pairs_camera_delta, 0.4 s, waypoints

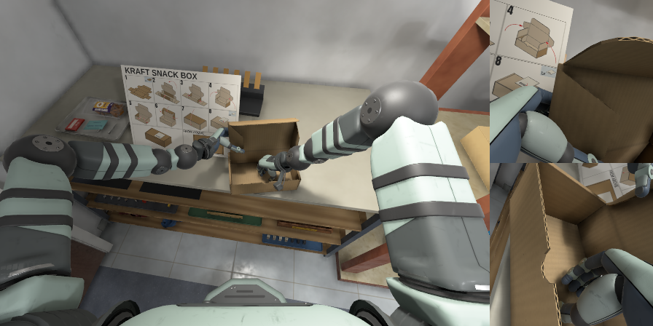R 77 48 763, 3 60 80, -73 -54 43, 24, tips 13 21 104, 17 57 106, 3 58 105, -10 58 102. L -16 -75 709, 90 16 41, 11 82 -57, 55, tips 12 5 105, 17 -62 105, 3 -64 105, -10 -68 103. Base. Head 0 55. Camera 669, 0 -57 -82

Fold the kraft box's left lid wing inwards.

R: position x=+1 y=+7 z=+5 rotation rx=-0.9 ry=+0.7 rz=-0.6 grip=+5 thumb thumb_x=-1 thumb_y=+0 thumb_z=+0 index index_x=+1 index_y=+8 index_z=+1 middle middle_x=+0 middle_y=+0 middle_z=+0 ring ring_x=+0 ring_y=+0 ring_z=+0 | L: position x=+1 y=+0 z=+1 rotation rx=-0.1 ry=+0.0 rz=+0.0 grip=-7 thumb thumb_x=+1 thumb_y=-1 thumb_z=+0 index index_x=+0 index_y=+7 index_z=+0 middle middle_x=+0 middle_y=+8 middle_z=+0 ring ring_x=+0 ring_y=+9 ring_z=+0 | base forward=+0 left=+0 turn_left=+0.0
